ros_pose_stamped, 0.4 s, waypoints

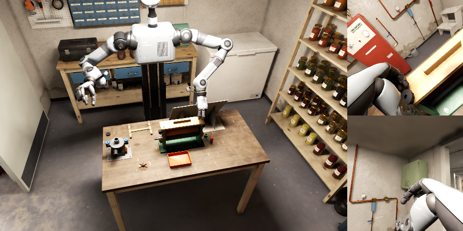R 593 -420 557, 81 14 -57, 52 -63 58, 19, tips 16 22 123, 26 70 125, 6 44 75, -13 40 67. L 476 236 252, 0 1 -100, -100 8 1, 41, tips 17 -18 123, 26 -75 124, 6 -76 125, -13 -40 66. Base. Camera 1579 -203 1288, -73 17 -66, 22 98 1
right_pose: {position: {x: 0.5926, y: -0.4205, z: 0.5572}, orientation: {x: 0.785, y: 0.408, z: 0.444, w: 0.142}}
right_gripper: {position: 0.0188}
right_thumb: {thumb_x: 0.0165, thumb_y: 0.0219, thumb_z: 0.1231}
right_index: {index_x: 0.0257, index_y: 0.0705, index_z: 0.1251}
right_middle: {middle_x: 0.0056, middle_y: 0.0439, middle_z: 0.0750}
right_ring: {ring_x: -0.0131, ring_y: 0.0403, ring_z: 0.0666}
left_pose: {position: {x: 0.4756, y: 0.2357, z: 0.2520}, orientation: {x: -0.679, y: 0.734, z: 0.004, w: 0.001}}
left_gripper: {position: 0.0405}
left_thumb: {thumb_x: 0.0166, thumb_y: -0.0184, thumb_z: 0.1232}
left_index: {index_x: 0.0261, index_y: -0.0753, index_z: 0.1244}
left_middle: {middle_x: 0.0056, middle_y: -0.0755, middle_z: 0.1250}
left_ring: {ring_x: -0.0131, ring_y: -0.0402, ring_z: 0.0664}
base: {forward: 0.0000, left: 0.0000, turn_left: 0.000}

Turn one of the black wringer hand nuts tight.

right_pose: {position: {x: 0.5930, y: -0.4209, z: 0.5565}, orientation: {x: 0.785, y: 0.408, z: 0.444, w: 0.142}}
right_gripper: {position: 0.0194}
right_thumb: {thumb_x: 0.0166, thumb_y: 0.0220, thumb_z: 0.1231}
right_index: {index_x: 0.0258, index_y: 0.0705, index_z: 0.1251}
right_middle: {middle_x: 0.0056, middle_y: 0.0442, middle_z: 0.0741}
right_ring: {ring_x: -0.0133, ring_y: 0.0403, ring_z: 0.0660}
left_pose: {position: {x: 0.4756, y: 0.2357, z: 0.2520}, orientation: {x: -0.913, y: 0.408, z: 0.003, w: 0.002}}
left_gripper: {position: 0.0402}
left_thumb: {thumb_x: 0.0168, thumb_y: -0.0191, thumb_z: 0.1232}
left_index: {index_x: 0.0258, index_y: -0.0758, index_z: 0.1243}
left_ring: {ring_x: -0.0133, ring_y: -0.0402, ring_z: 0.0660}
base: {forward: 0.0001, left: 0.0000, turn_left: 0.000}
